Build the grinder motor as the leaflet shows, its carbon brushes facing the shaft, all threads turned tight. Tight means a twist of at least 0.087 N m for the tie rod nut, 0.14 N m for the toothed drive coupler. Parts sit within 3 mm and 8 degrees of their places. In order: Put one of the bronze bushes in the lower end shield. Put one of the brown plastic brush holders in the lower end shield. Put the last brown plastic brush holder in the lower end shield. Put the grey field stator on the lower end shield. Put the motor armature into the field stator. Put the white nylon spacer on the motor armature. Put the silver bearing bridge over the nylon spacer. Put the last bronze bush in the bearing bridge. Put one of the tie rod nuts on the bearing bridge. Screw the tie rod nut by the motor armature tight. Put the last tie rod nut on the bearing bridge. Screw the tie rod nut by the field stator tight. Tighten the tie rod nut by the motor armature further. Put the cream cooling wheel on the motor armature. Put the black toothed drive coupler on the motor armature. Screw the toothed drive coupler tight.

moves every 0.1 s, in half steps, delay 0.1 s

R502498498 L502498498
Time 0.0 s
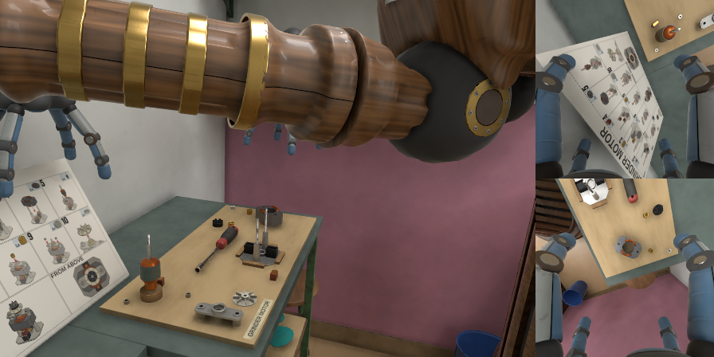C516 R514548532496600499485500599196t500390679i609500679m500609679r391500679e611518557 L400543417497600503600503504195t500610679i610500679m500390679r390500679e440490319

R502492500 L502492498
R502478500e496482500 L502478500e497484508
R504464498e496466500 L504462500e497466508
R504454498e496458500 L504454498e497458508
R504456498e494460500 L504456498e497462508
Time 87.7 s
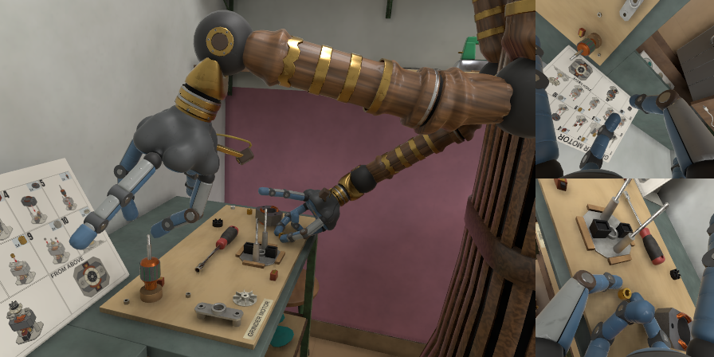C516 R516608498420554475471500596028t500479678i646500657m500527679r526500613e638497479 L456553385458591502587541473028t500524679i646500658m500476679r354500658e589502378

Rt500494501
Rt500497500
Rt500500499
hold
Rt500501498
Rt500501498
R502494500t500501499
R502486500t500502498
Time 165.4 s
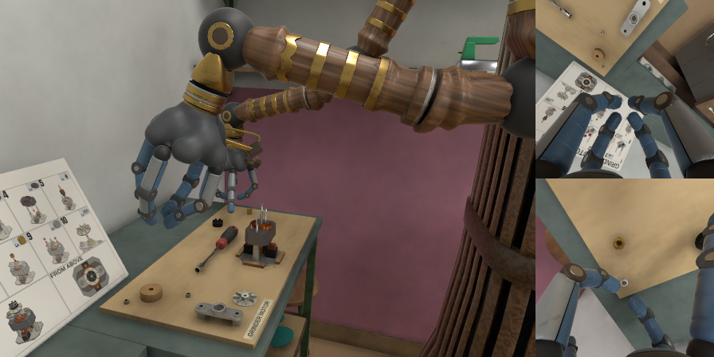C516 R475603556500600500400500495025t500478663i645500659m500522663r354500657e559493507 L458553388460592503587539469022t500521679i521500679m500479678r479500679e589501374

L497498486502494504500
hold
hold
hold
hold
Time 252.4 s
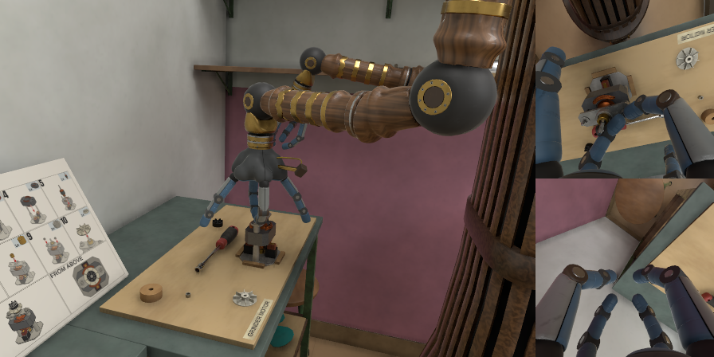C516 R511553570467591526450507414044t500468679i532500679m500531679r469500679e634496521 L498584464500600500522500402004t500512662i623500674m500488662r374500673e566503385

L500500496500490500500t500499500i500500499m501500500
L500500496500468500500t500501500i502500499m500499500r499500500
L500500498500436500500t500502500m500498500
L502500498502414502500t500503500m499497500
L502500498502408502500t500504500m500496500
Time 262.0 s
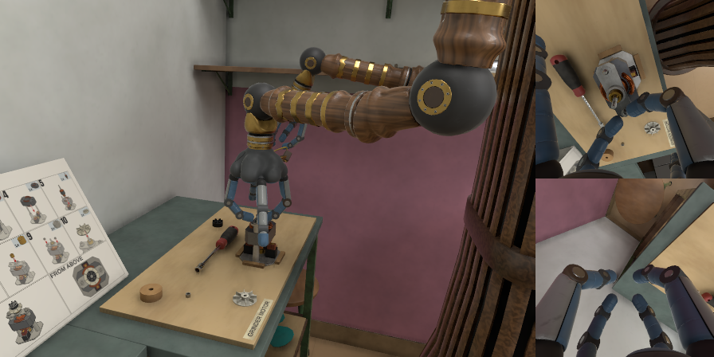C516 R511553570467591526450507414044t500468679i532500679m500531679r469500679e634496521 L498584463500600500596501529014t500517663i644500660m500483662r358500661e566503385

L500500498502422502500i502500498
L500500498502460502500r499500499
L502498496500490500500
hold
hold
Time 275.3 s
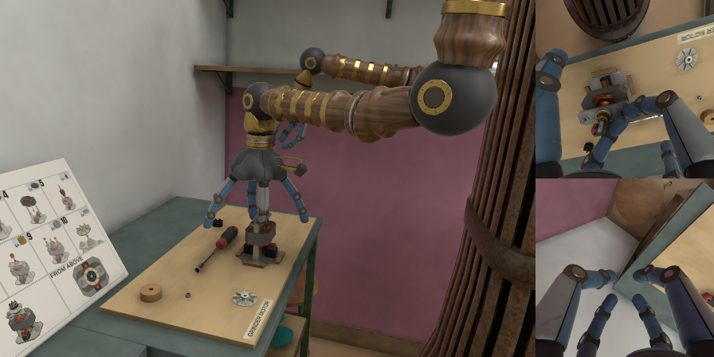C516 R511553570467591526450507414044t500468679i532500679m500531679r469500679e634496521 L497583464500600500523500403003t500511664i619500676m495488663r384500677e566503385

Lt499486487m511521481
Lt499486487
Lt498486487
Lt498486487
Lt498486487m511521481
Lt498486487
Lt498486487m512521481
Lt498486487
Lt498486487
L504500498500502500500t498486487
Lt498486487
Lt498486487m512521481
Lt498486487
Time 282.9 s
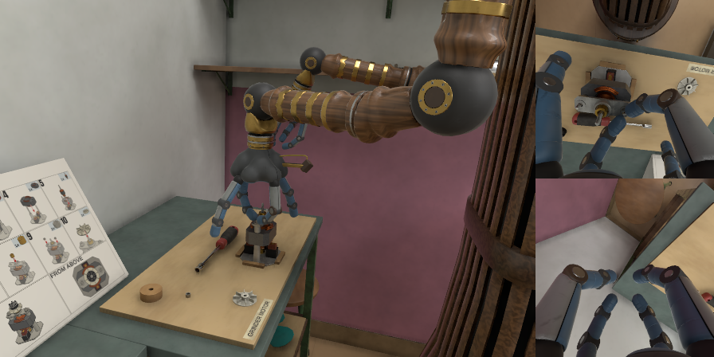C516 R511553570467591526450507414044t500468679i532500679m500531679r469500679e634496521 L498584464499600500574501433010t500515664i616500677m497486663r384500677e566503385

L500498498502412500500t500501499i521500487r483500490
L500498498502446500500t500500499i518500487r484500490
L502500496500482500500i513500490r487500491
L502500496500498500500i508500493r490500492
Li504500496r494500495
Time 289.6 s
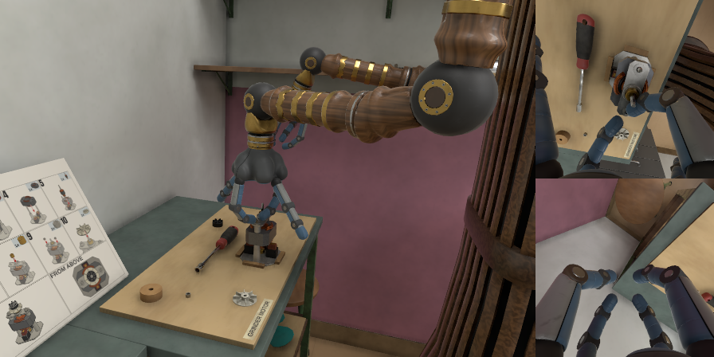C516 R511553570467591526450507414044t500468679i532500679m500531679r469500679e634496521 L498584464499600500573501568011t500515663i646500658m500484663r354500658e566503385

Lt500495499m500506499
Lt500500499m500506499
Lt500499499m500502499
L500500496500506500500t500495496i497500502m500506495r502500501
L502500496500536500500i495500504m500505495r503500503
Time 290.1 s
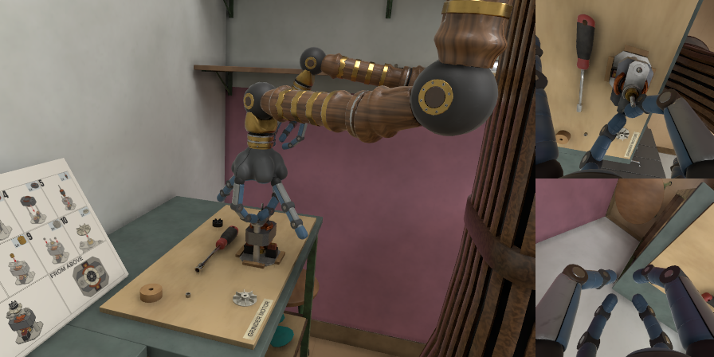C516 R511553570467591526450507414044t500468679i532500679m500531679r469500679e634496521 L497583464499600500574501568004t500513664i645500658m500489664r354500658e566503385

L502500496500568500500t500494496i494500505m500506495r504500503
L502500496500584500500t500493496m501507495r507500505
L500500496498586500500i495500504m501508494
L500500496498584500500t500493495i494500504m502509493r506500505
L500500498500584500500t500493495i494500504m502510493r504500503
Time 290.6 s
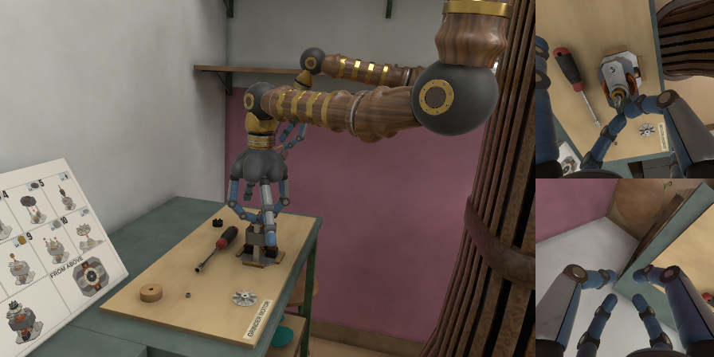C516 R511553570467591526450507414044t500468679i532500679m500531679r469500679e634496521 L498583464499600500600501507003t500512663i638500664m499489663r363500664e566503385

L500500498500586500500i495500503m502510492r505500504
L500500498500586500500t500492494i496500503m503512491r505500503
L500500498500584500500
L500500498500584500500t500491493i497500502m504513490r503500502
L500500498500586500500t500490493i497500502m504514489r503500502
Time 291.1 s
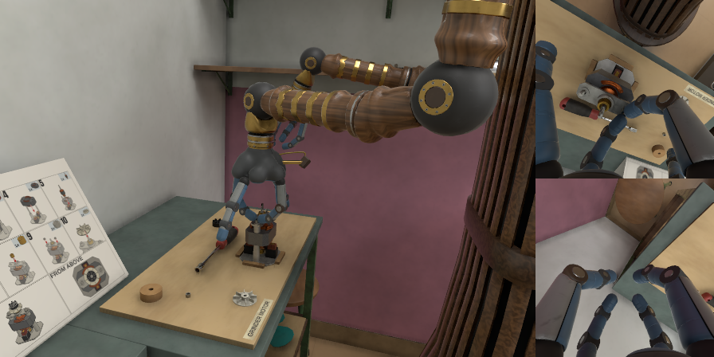C516 R511553570467591526450507414044t500468679i532500679m500531679r469500679e634496521 L498583464499600500574501433004t500512664i631500669m498489664r370500669e566503385

L500500498500582500500t500490492i496500502m504515488r503500502
L502500498500558500500i496500502r503500502
L502500498500534500500t500490492i497500502m505516487r503500502
L502500498500520500500t499489491i497500502m505517486r504500502
L502500498500514500500
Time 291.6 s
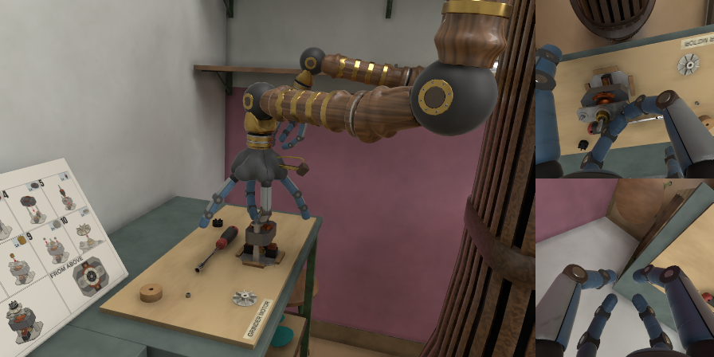C516 R511553570467591526450507414044t500468679i532500679m500531679r469500679e634496521 L497583464500600500527500404003t500512664i626500672m497489664r374500672e566503385

Lt499488490i497500502m506519484r503500502
hold
Lt499487489i497500502m507520483r503500502
Lt499486489i496500502m507521482
hold
Lt499486487i496500501m507522480r502500501
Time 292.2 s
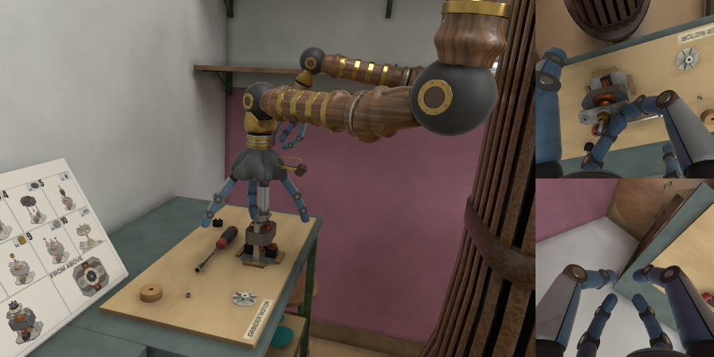C516 R511553570467591526450507414044t500468679i532500679m500531679r469500679e634496521 L497583464500600500523500403003t500512664i617500676m496489664r380500675e566503385

hold
Lt499485487i497500501m508522480r502500501
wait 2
Lt499485487m509522480r502500501
Lt499485488
Lt499485488
Lt498485488r501500500
Lt498485488
Lt498486488r501500500
Lt499486488m510522480r502500500
Lt498485487
Lt498485487
Lt498485488
Lt498485488
Lt498486487
Lt498486487m510522479
Lt499489491m504518485
L502500498500496500500t499496497m503506496
L502500498500484500500t500501500m500499500
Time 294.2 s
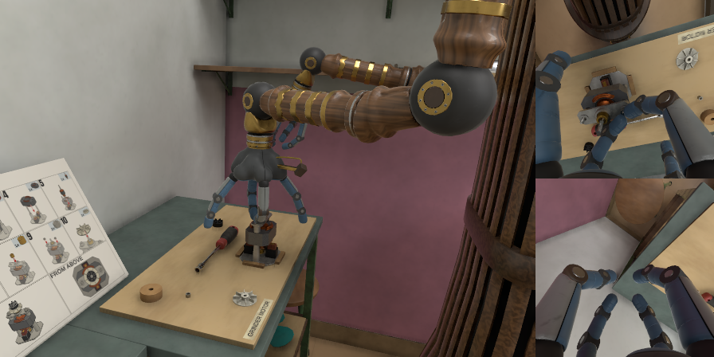C516 R511553570467591526450507414044t500468679i532500679m500531679r469500679e634496521 L497583464500600500526500403003t500512664i616500676m497489664r385500677e566503385

L502500498500452500500
L502500498500422500500t500502500m500497500
L502500498500408502500t500503500m500496500
L500498496500406502500t500505500i509500496m501494500r491500496
L500498496502406500500i516500491m502496500r481500490
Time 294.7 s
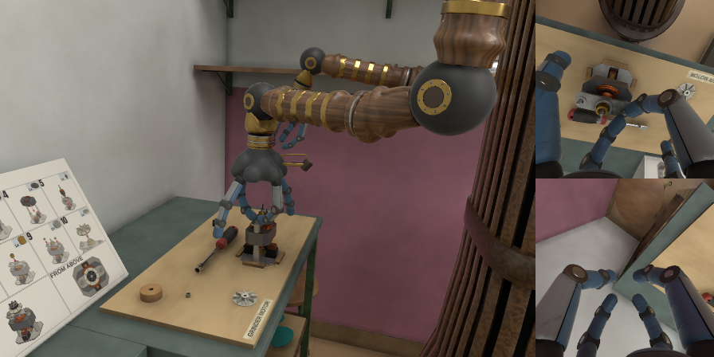C516 R511553570467591526450507414044t500468679i532500679m500531679r469500679e634496521 L498584464499600499581500441011t500516664i618500676m497485663r383500676e566503385

L500498498502412500500t500502499i517500490r482500490
L502500498500446500500i516500490r484500490
L502500498500482500500i511500492m501500499r488500491
Li510500492r490500492
Li507500494
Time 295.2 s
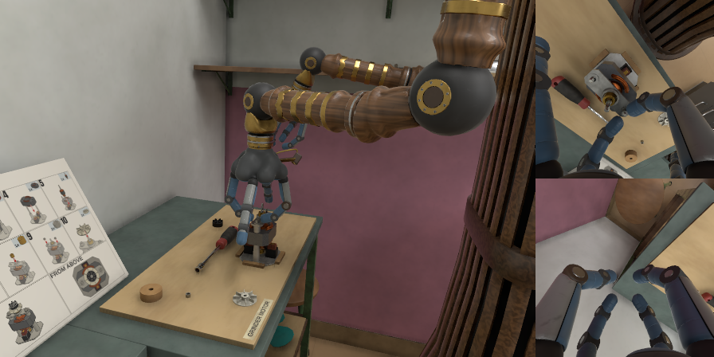C516 R511553570467591526450507414044t500468679i532500679m500531679r469500679e634496521 L498584464499600500598500480015t500517663i641500662m500483663r358500661e566503385

Lt500497500i505500496m500503500r496500497
Lt500495500m500505500
Lt500495500
Lt500495500m500505500
Lt500499500m500505500
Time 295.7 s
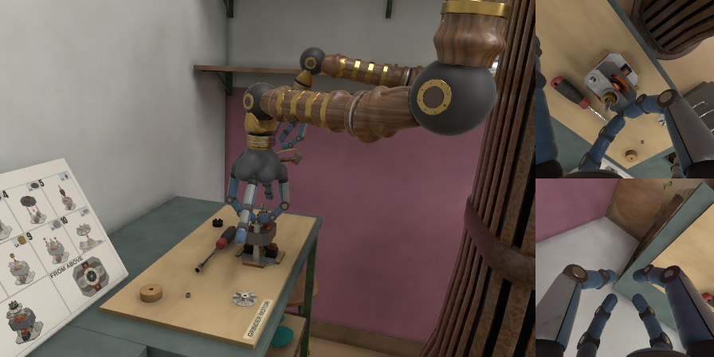C516 R511553570467591526450507414044t500468679i532500679m500531679r469500679e634496521 L498584464500600500598500479005t500512663i646500658m500488663r354500658e566503385

Lt500501500m500505500
L500500496500504500500t500497497m500504496
L500500496500530500500t500490493i495500505m500511490r503500503
L502500496500556500500t500485489i492500506m500518484r507500506
L500498496500568500500t500485488i492500506m501520482r509500508
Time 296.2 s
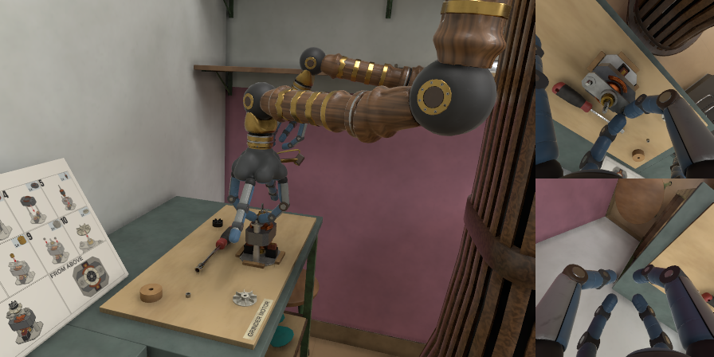C516 R511553570467591526450507414044t500468679i532500679m500531679r469500679e634496521 L498583464499600500591500459004t500512663i642500661m498489663r357500660e566503385

L500500496500570500500i492500506m502521481r508500506
L500500496500570500500i492500506r509500506
L500500496500570500500i492500505m504521481r506500504
L500500496500570500500i492500505r502500501
L500498498500566500500i492500505m505521481
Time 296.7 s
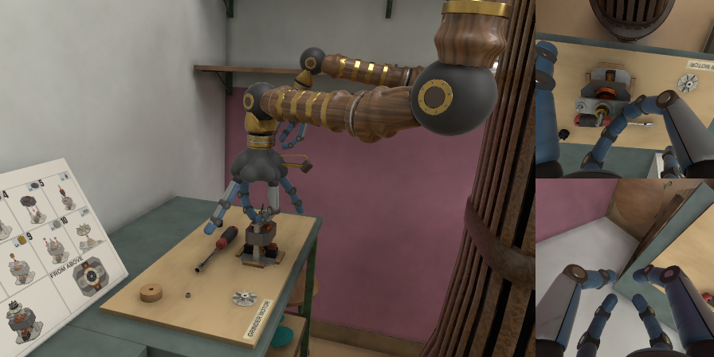C516 R511553570467591526450507414044t500468679i532500679m500531679r469500679e634496521 L498584464499600500546500411003t500511663i629500670m496489663r374500673e566503385

L502498498500550500500i492500505
L502500498500534500500i491500505m506521481r495500497
L502500498500520500500
L502500498500512500500t500488490i495500502m508520483
Lt499489491i496500501m508518485r498500499
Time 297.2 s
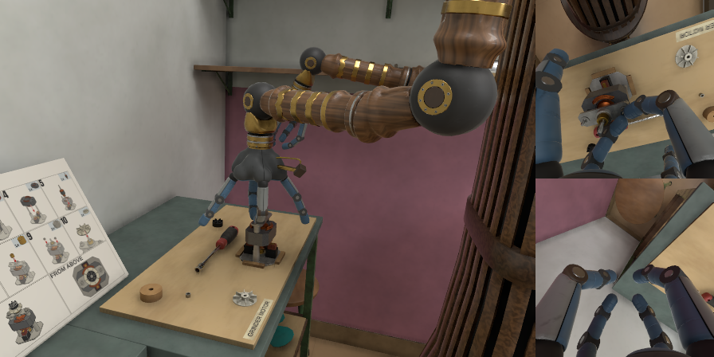C516 R511553570467591526450507414044t500468679i532500679m500531679r469500679e634496521 L497583464500600500517500401003t500512663i618500676m495489663r372500672e566503385

L502500498500502500500t499487490i497500501m508520483
Lt499486488m508522480
Lt499486488
Lt499486488m509522480
Lt499486488
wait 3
Lt499486488m510522480
Lt499486488
Lt499486488m511522480
Lt499486488
Lt498486488
Lt498486488
Lt498486488
Lt498486488m511522480
Lt498486488
Lt498486488
Lt498486488m512522480
Lt498486489
Lt498489492m505518485
L504500498500496500500t500496497m503506495
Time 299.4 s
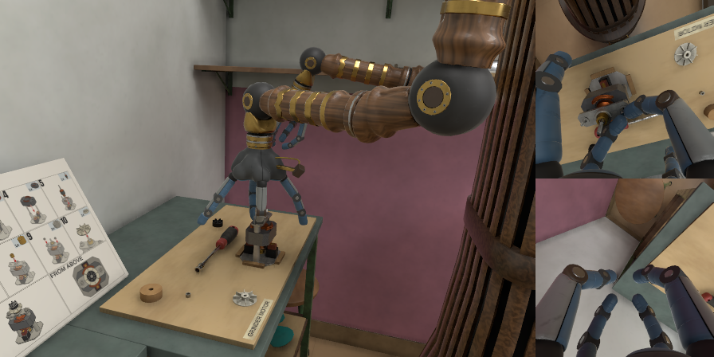C516 R511553570467591526450507414044t500468679i532500679m500531679r469500679e634496521 L497583464500600500516500401003t500512664i615500677m497489663r371500671e566503385

L504500498500484500500t500501500m499500500
L504500498500452500500t500502500m500498500
L504500498502420500500t500503500m500497500
L500498496502406502500t500503500m500496500
L500498496500404500500t500504500i510500495m501495500r494500496
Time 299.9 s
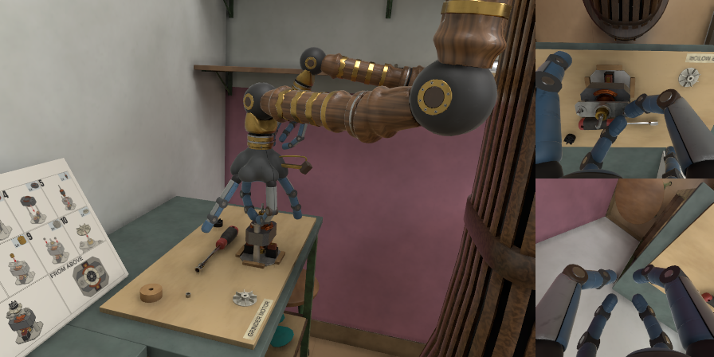C516 R511553570467591526450507414044t500468679i532500679m500531679r469500679e634496521 L498584464499600500564501423009t500515664i615500677m497486663r371500671e566503385

L500498498500404500500i520500489m502496500r491500494
L500498498502406500500i520500488m503498500r488500491
L500500498502434500500t500500499i518500488r491500492
L502500496500472500500i512500491r491500493
Li508500494r495500496
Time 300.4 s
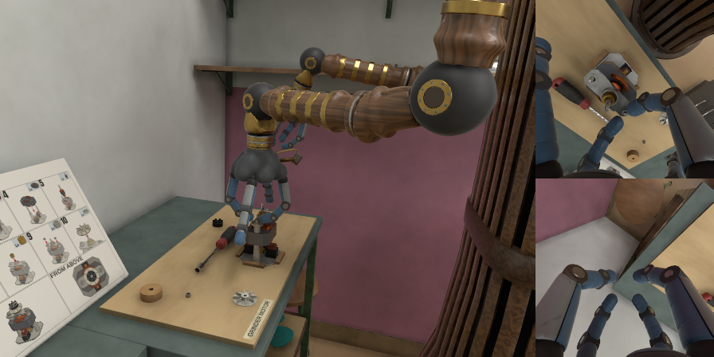C516 R511553570467591526450507414044t500468679i532500679m500531679r469500679e634496521 L497584464500600500598500480014t500517663i641500662m500483663r361500663e566503385

L502498498i504500496r492500493
Lt500499500i502500498m500502500r495500496
Lt500495500m500505500
Lm500505500
Lt500495500i504500496m500506499
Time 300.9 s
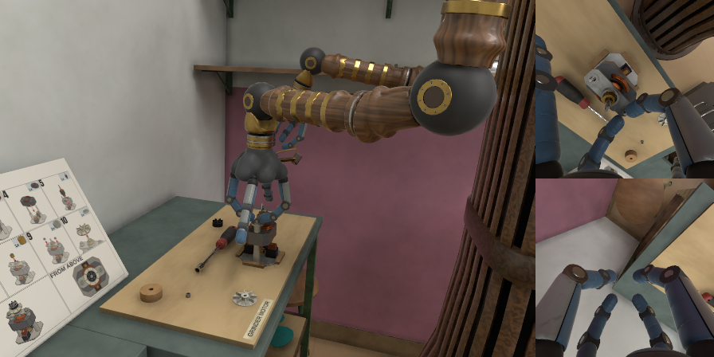C516 R511553570467591526450507414044t500468679i532500679m500531679r469500679e634496521 L498584464500600500598500479007t500513663i642500661m500487663r354500658e566503385

Lt500500499m500506500
Lt500501500m500505500
Lt500496497i504500496m500505496r501500501
Lt500490493i501500499m500511489r505500504
L502500496500502500500t500485489i497500502m500518482r507500506
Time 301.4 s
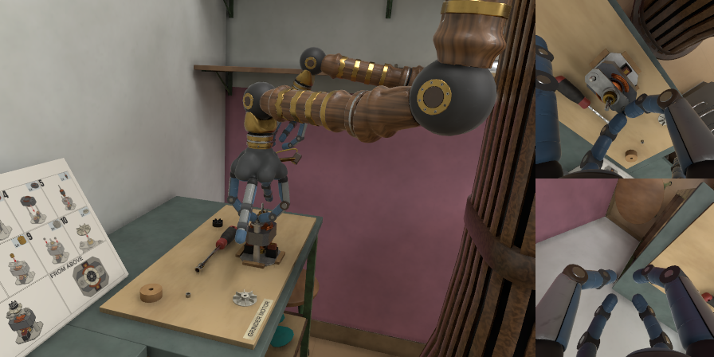C516 R511553570467591526450507414044t500468679i532500679m500531679r469500679e634496521 L498584464500600500598500479004t500513663i639500663m500489664r357500660e566503385

L500500498500522500500t500485488i494500504m500520481r508500506
L500500498500550500500i494500504m500521481r508500506
L500500496500566500500i497500502r508500506
L500500496500570500500m503522480r508500505
L500500496500570500500i502500498r508500505
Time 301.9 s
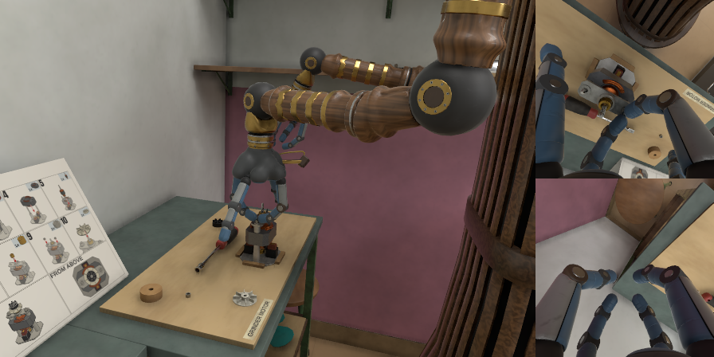C516 R511553570467591526450507414044t500468679i532500679m500531679r469500679e634496521 L498584464500600500575500434004t500513663i627500673m496489664r370500669e566503385

L500500496500570500500t500485488r508500505
L500500496500570500500i503500498r508500505
L500498496500568500500t500486489r509500505
L502498498500556500500
L502500498500538500500
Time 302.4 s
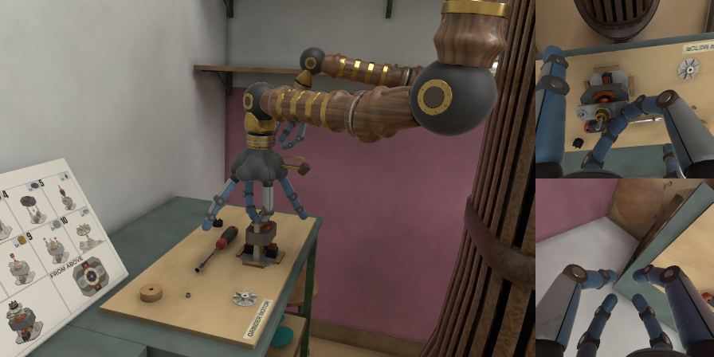C516 R511553570467591526450507414044t500468679i532500679m500531679r469500679e634496521 L497583464500600500528500404003t500512663i625500673m495489663r380500676e566503385

L502500498500524500500m507522480r503500501
L502500498500514500500t500488490m508520482r503500501
L502500496500508500500t499490492i503500498m508517485r503500501
Lm509516487
Lt499489491m508518484
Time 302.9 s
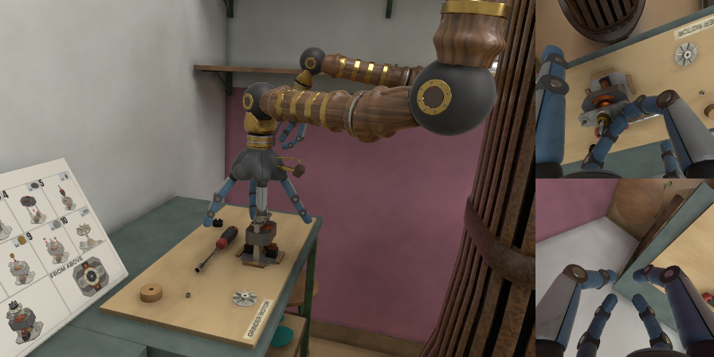C516 R511553570467591526450507414044t500468679i532500679m500531679r469500679e634496521 L497584464499600500515500401003t500512663i625500673m496489663r385500677e566503385

Lt499488490m508520482
Lt499486489m508522480
Lt499486489
Lt499486489m509522480
Lt499486489
Lt499487489
Lt499487488
Lt499487488m510522479
Lt499487488
Lt498487489
Lt498487489
Lt498487489
L504500498t498487489
Lt498487489m510522479
Lt498487489m511522479
Lt498488490m506521480
L504500498500496500500t499494496i501500499m503510493
L504500498500490500500t500501500i501500500m499500500
L504500498500462500500m500499500
L504500498502430500500t500502500i502500499m500498500
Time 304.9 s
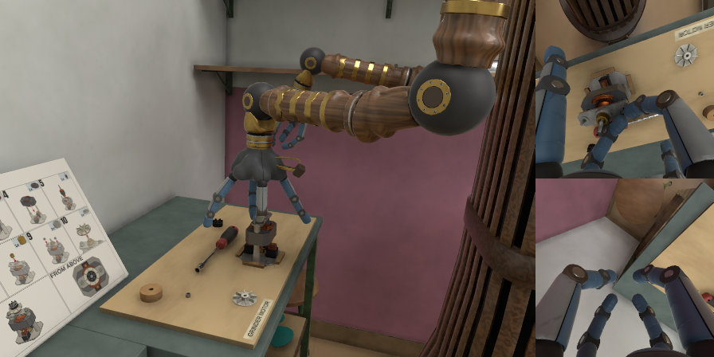C516 R511553570467591526450507414044t500468679i532500679m500531679r469500679e634496521 L497584464500600500522500403003t500512664i624500674m496489664r385500677e566503385

L502498498502412502500t500503500m501497500
L500498496500408500500t500504500i501500500m500495500r498500499
L500498496500408500500i510500493m502495500r485500492
L500500498502408500500i513500491m503496500r480500489
L502500498502408500500i510500493r480500488
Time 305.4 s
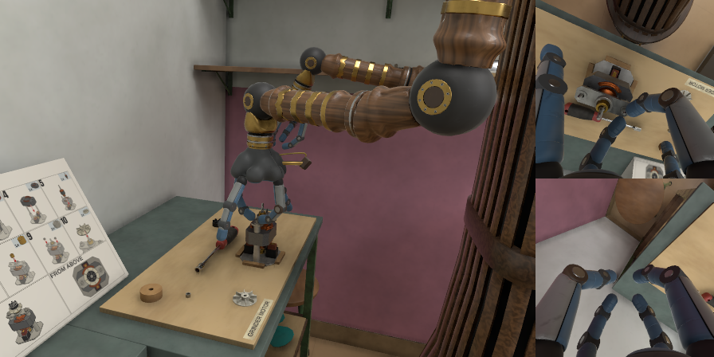C516 R511553570467591526450507414044t500468679i532500679m500531679r469500679e634496521 L498583464499600500587500451013t500517663i630500670m497484663r376500673e566503385

L502498498500408500500i512500490r485500489
L502498498500408500500i506500494r489500492
L500498498502408502500i505500496r493500494
L500498496502410502500i505500496m501500499
L502500496502410500500i508500493r498500498
